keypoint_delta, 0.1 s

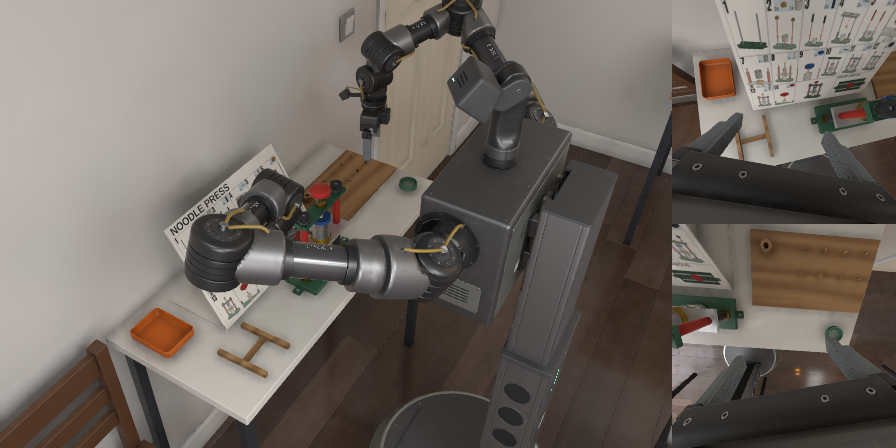R 93 1072 1564, 0 100 0, 25 0 97, 110. L -178 1070 1123, -28 87 40, 82 0 58, 110. Base. Camera 1322, 0 66 75, 100 1 0

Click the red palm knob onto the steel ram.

done
